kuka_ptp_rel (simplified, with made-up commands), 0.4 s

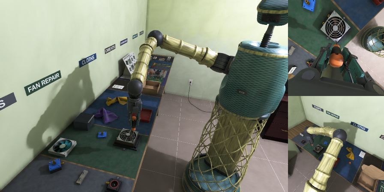R joints 118 51 43 94 -73 -65 -22, 779 -411 233, 0 0 -100, -81 59 0, 31. Torso joints 818. Base. Camera 1353 160 858, -66 -58 -48, -68 73 6

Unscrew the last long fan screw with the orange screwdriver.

PTP_REL {A1 -1.93, A2 1.37, A3 3.20, A4 0.31, A5 -2.21, A6 -1.64, A7 -44.07}
GRIP(0.0)
SET_torso({t1 1.0})
